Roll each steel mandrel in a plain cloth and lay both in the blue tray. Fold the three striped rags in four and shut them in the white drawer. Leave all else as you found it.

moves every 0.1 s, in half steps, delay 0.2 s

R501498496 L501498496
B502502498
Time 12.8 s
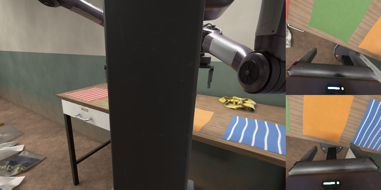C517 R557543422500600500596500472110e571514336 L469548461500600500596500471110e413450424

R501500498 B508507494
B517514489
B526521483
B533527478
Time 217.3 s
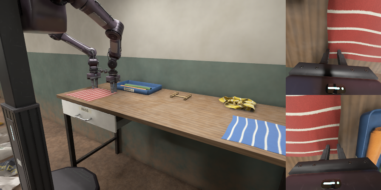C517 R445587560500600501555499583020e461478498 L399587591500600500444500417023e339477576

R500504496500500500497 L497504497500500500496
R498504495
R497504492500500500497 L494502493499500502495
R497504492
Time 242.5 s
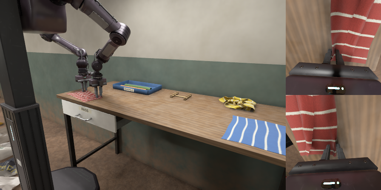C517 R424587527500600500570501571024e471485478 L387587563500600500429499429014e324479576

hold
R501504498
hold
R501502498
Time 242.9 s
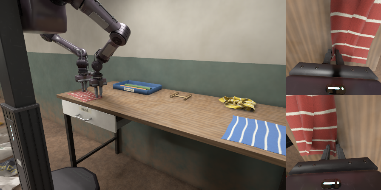C517 R424587527499600499571501571021e471486477 L387587563500600500430500429015e324479576

hold
R499502497500500500497 L497504497500500500497
hold
R499504497
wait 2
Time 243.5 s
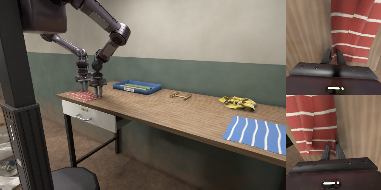C517 R424587527499600499571501571020e471486478 L387587563500600500430500429022e324479576

R501502498
R501502498501500498496 L498504499500500500496
hold
L498502499
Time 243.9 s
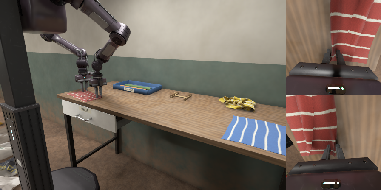C517 R424587527500600499571501571016e471486478 L387587563500600500429499429016e324479576

R500504496
R500504496502500501495 L498504499500500500496
hold
hold
R500504496
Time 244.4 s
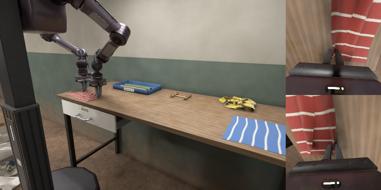C517 R424587527500600500571500571012e471486477 L387587563500600499430499429013e324479576

R498504495498500499497 L497502497501500498496
R498504495498500499497
R500504496500500500497 L497504497
hold
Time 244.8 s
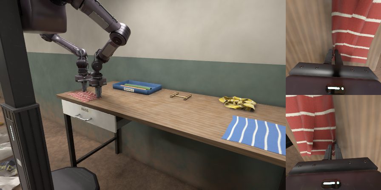C517 R424587527500600500570500571010e471486477 L387587563500600500430500429008e323479576

R500504494 L497504497499500502497
hold
R500506494 L497504497500500500500
L495504496500500500503
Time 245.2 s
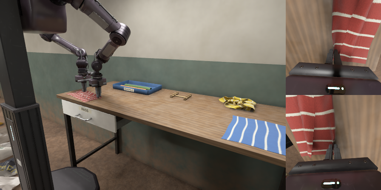C517 R424587527500600500571500571005e471486477 L387587563500600499430500429004e324479576

R500504494 L495502496500500500495
hold
R498504493
L496504499
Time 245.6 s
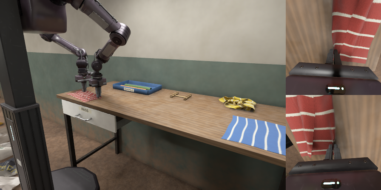C517 R424587527500600500571500571005e471486477 L387587563500600500430500429004e323479576

hold
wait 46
L495502496
L495504496
hold
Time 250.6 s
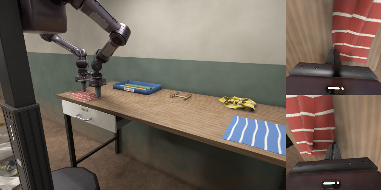C517 R424587527500600500571500571005e471486477 L387587563500600500430500429002e323479576

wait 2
R500502494 L496500499
R500496494 L496496499
R500488496 L497486497
R500478500500500500495 L499478497
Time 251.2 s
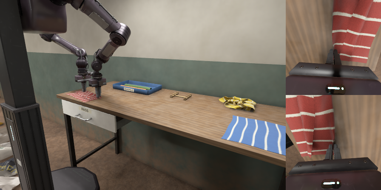C517 R424587526500600500570500571004e471486477 L386587563500600499430500429002e323479576

R500474500 L501474498
R502470501500498500500 L501470498
R505466504500496500500 L503466503500496500500
R509462510500496500500 L503462503500494500500
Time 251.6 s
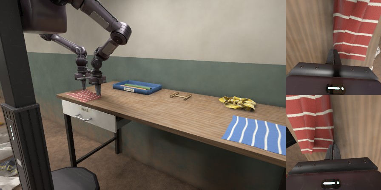C517 R424582526500600500570500571002e473484477 L386581563500600500430500429002e322477577

R512460513500494500500 L505460504500494500500
R514458514498492499500 L506456507500494500500
R514456514498492499500 L508456507500492500500
R512456513500492500500e512466520 L508456507501492503500
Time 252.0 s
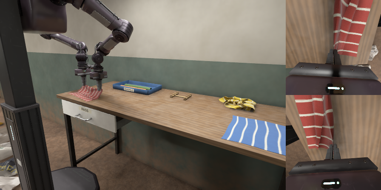C517 R427573530500600500567501575002e475480478 L388573564500600499433500426002e321474579

R513456516500494500500e516454526 L507456509501492503500
R516458519500494500500e512454529 L507458509500494500500
R515460521500492500500e511456528 L507462509500494500500e510472513
R516460524500492500500e509454527 L510462513500492500500e518462516
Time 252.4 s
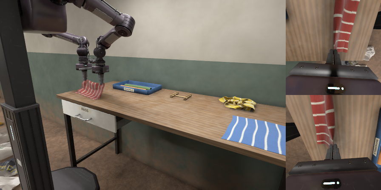C517 R430564534500600499563501578002e478472483 L389563567500600500437500422002e321471580

R516462524500494500500e507452526 L511462515500492500500e518460516
R518464524500494500500e505454526 L510462513500494500500e516460513
R516466524500494500500e502454522 L510464513500494500500e516462513
R515468521500494500500e501456520 L508468512500494500500e515464510
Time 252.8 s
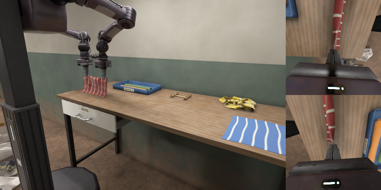C517 R434555539500600499558501581002e480461488 L392555570500600500442500419002e324462584

R512476513500494500500e500466515 L505476509500496500500e512472507
R508484507e500476511 L505484504e511480504
R503492503 L502492501
hold
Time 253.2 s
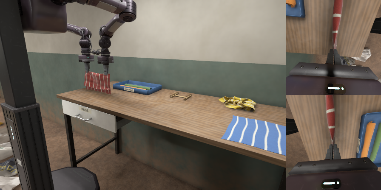C517 R437550543500600499555501583002e480454491 L393550572500600500444499417002e326455586

hold
hold
hold
hold
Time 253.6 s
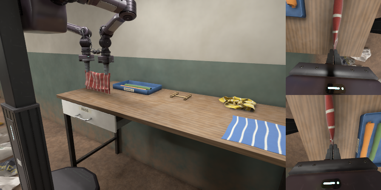C517 R437550544500600499555501583002e480453491 L393550573500600500444500417002e326455586

hold
hold
hold
hold
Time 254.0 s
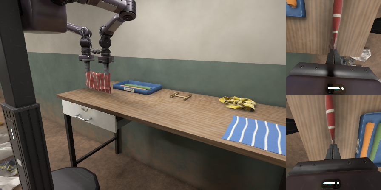C517 R437550544500600499555501583002e480453491 L393550573500600500444500417002e326455586

hold
hold
hold
hold
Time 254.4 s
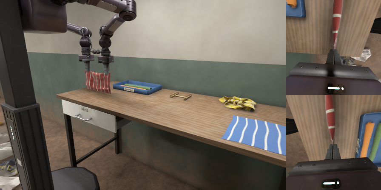C517 R437550544500600499555501583002e480453491 L393550573500600500444500417002e326455586

hold
hold
hold
hold
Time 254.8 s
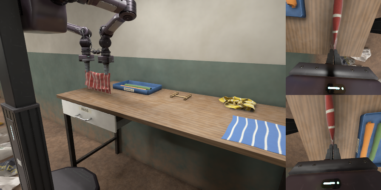C517 R437550544500600499555501583002e480453491 L393550573500600500444500417002e326455586

hold
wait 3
L500500496
R496504494503500497500 L497504492503498499500
R494510489506500496500 L494512489506498496500
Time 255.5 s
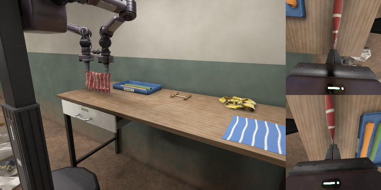C517 R437550544500600499555501583002e480453491 L393550573500600500444500417002e326455586

R490520483509500495500 L489520485509500493500
R487526480512500492500 L485528479512500492500
R484528476514500493500 L484530474514498493500
R482528474514500493500 L484528474514498493500
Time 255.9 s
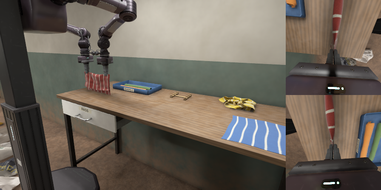C517 R435553541503600504555495583002e480456490 L392553570503600505444506417002e323458585

R484528474512500492500 L484526474512500492500
R484526474512500492500 L484526474512500492500
R482526474514500493500 L482526474512500492500
R482526474513500490500 L482526474513500490500
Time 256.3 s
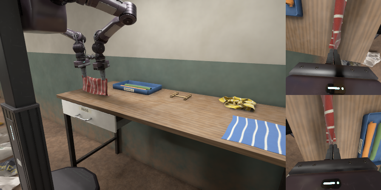C517 R432560536509599514555483582002e480460487 L389560565509599514446517418002e320462584

R482526474513500490500 L484526474513500490500
R482524476514500493500 L482526474512500492500
R485526473512500492500e493516502 L484526474512502492500e495512496
R487526473512500492500 L484524474512502492500e500508496
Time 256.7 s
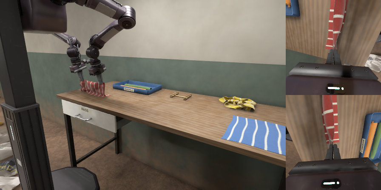C517 R428566531516596523553472580002e479466486 L385566560516596523447528420002e316466582

R484524476512498492500 L486524475512500492500
R484522476512498492500 L485524477512500492500
R485524477512500492500 L484524476513500490500
R485524477514500493500 L485522477513500490500
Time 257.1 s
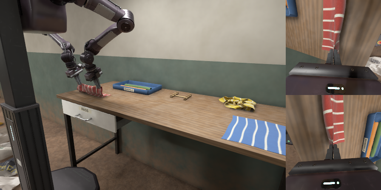C517 R425571526522592532551461577002e476470487 L382572554521592532449538423002e317468581

R485522477514500493500 L487522478514500493500
R487522478512500492500 L488520480514500493500
R488520480509500493500 L488518480509500493500
R490516483509500495500 L493516480507500492500e533516492
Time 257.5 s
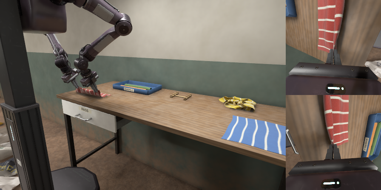C517 R421577521527587541548451573002e472474490 L378577550526587541452549427002e327469581

R491514486509500495500 L494516483507500494500e490538481
R489514485508500497500 L487514484509500495500e463554473
R486514482506500496500 L485514483507500494500e465556469
R486514482 L485512483e482542474
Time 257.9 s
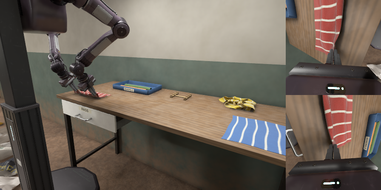C517 R420580518531584546546445570002e468476493 L377581546530584545453554430002e329473579

R490512483 L491510486503500497500e492526482
R496508488 L496508488e496516488
R497506490 L497506490e497510492
hold
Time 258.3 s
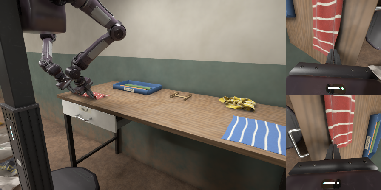C517 R417584514532582548545442568002e464479494 L374584543532582548455558432002e325483573

hold
hold
R499492497497500501500 L498492495497500503500
R499484497494500504500 L498484495493500506500e447492503
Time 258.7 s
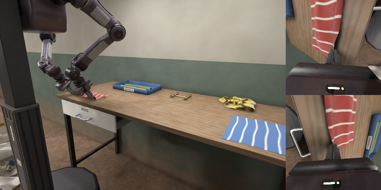C517 R417584514532582548545443568002e463480494 L374584542532582548455558432002e325484572

R498474495488500508500 L498474495488500508500e415488499
R495464496485500511500 L498464495483500510500
R496458494482500512500 L498458493480500512500
R494456493482500514500 L497456492480500512500
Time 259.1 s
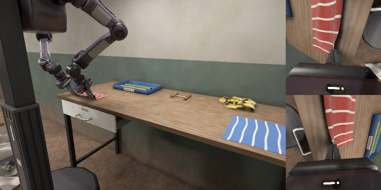C517 R416580513528586542548450572002e470478488 L373580542527587542452550428002e309481572

R495460491484500513500e522514444 L495458491483500510500e421498465
R495462490486500509500e507518460 L495460490486502509500e444510461
R497464492486500507500e501518470 L495462490486502509500e461526452
R497466492486502507500e497514481 L493466491486500509500e478540446
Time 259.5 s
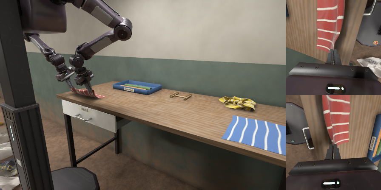C517 R415571512519593530552464578002e476481476 L373571540520593530449536422002e291481565

R495468490488502508500e497504497 L495468491487500510500e497554441
R495470490488500508500e500490511 L495470491488500508500e514560443
R497474492489500506500e503486519 L499476491489500506500e535538482
R496480494491500505500e502486518 L499482491491500505500e552508527
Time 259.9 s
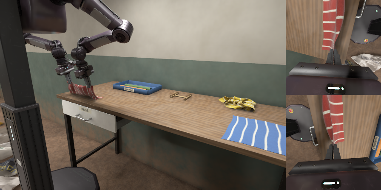C517 R414564510513597521554475580002e476481474 L372563539514597519446524419002e288490553

R496482494491500505500e503486514 L500482496493502506500e562486557
R498482495491500505500e506484513 L507480492494502504500e568462578
R496482494494500504500e506482513 L503480493493502506500e572434591
R495476491491500505500e507478516 L488478497492500510500e562422583
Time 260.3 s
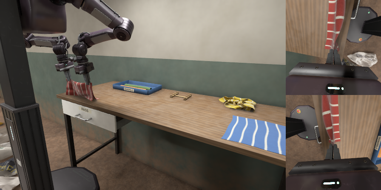C517 R414559509509599514555484582002e477478478 L371559538511599513445517418002e300487564

R494464489486500509500e511464521 L483466495487498512500e549430560
R492458488485500511500e514454525 L487458490484498513500e543440545
R494466489486500507500e512462518 L493464491486500509500e531456530
R497478492491500505500e506474511 L498478493491500507500e519470518
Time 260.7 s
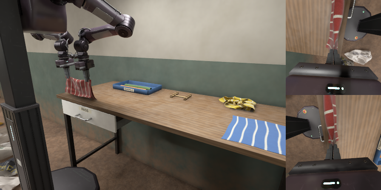C517 R413553508503600506556493583002e479471482 L370553537504600506445507417002e311472578

Re505480509 Le512482509
R499502497497500503500e503482508 L501502498497500501500e507486505
R501514503494500504500e506482507 L502514501495500502500e508484507
R505524509491500505500e506480507 L507524509491500505500e512482509
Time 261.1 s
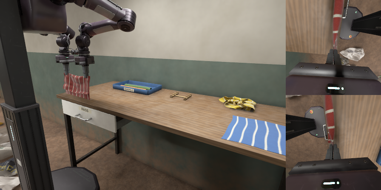C517 R412549507500600500556500583002e480466484 L369549536500600500445500417002e314467581

R510532513491500507500e504480506 L512532513489500506500e516484508
R514534518491500507500e503480510 L512534518489500506500e519484507
R515532521491500507500e500484511 L513532520491500505500e521488506
R515528521491500505500e497496507 L517528522491500505500
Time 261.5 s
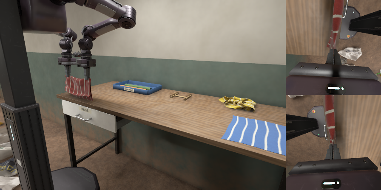C517 R414555509496600493556508583002e480462487 L371555538495600493445492417002e317464583

R515528523493500506500e496502505 L516526524491500505500
R516528524493500506500e493506506 L516526524494500504500
R518528524493500506500 L516528524494500504500
R517526522493500506500 L516528524491500505500
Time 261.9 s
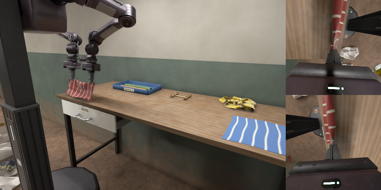C517 R417562515491599487555516582002e479462488 L374561544491599486445484418002e321464583

R516526524492500503500 L516526524491500505500
R516526524492500503500 L516526524494500504500
R515526523493500506500 L515526523494500504500
R515526521493500506500 L515526521493500506500
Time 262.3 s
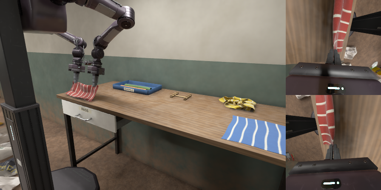C517 R421568521487597481554523581002e477464491 L378568550487597481446477419002e326466582

R515524521491500505500 L515524521491500505500
R515524521491500505500 L513524520491500505500
R515524521491500505500 L513524520491500505500
R514524518491500505500 L513524520491500505500
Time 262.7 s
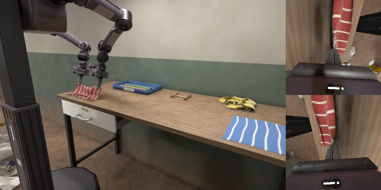C517 R425574526483595475553530579002e472467494 L382574555483595475447470421002e333469581

R514524518493500506500 L515522521493500506500
R514522518494500504500 L513522520493500506500
R514520518494500504500 L512520518494500504500
R512516518 L511516515497500503500
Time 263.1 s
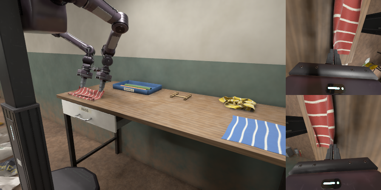C517 R428580531479593469552537577002e466470499 L385579560479593469449462423002e341472578

R509512514 L509512514
R509510510500500500500 L508510512
R506506507 L505506509
R503504503 L503502503
